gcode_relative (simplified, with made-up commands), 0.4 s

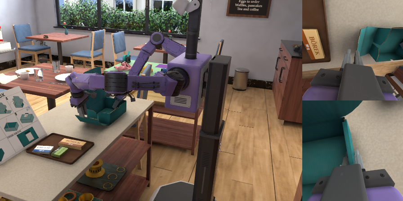R 554 -83 27, 48 -1 -88, 2 -100 2, 14. L 545 294 122, 0 -26 -97, -4 -97 26, 14. Base. Camera -261 1392 722, 33 -87 -36, -93 -37 3

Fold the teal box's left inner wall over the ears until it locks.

T1 G91 G1 X0.0 Y0.0 Z0.0 A0.0 B0.0 C0.0 S10.6
T2 G91 G1 X0.3 Y-19.1 Z-17.2 A-3.2 B-0.1 C0.2 S13.7
